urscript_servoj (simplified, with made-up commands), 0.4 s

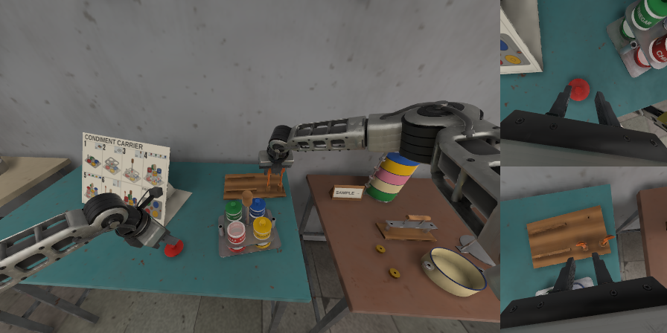R joints 95 35 -114 81 -107 57 65, 604 -215 153, 43 -7 -90, -16 -99 0, 32. L joints 51 49 -68 108 -119 68 8, 452 158 88, 25 -26 -93, -72 -69 0, 44. Torso joints 469. Base. Camera 125 -19 557, 78 -18 -60, -23 -97 0
right: servoj([1.6559, 0.6037, -1.9836, 1.4122, -1.8700, 0.9865, 1.1306])
right: rq_move(181)
left: servoj([0.8898, 0.8559, -1.1882, 1.8824, -2.0786, 1.1898, 0.1472])
left: rq_move(153)
set_torso([0.469])
set_base([0.000, 0.000, 0.0000])

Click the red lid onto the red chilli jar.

right: servoj([1.6560, 0.6032, -1.9839, 1.4122, -1.8706, 0.9870, 1.1314])
left: servoj([0.8516, 0.9051, -1.1857, 1.8929, -2.0934, 1.1490, 0.1565])
set_base([0.000, 0.000, 0.0001])
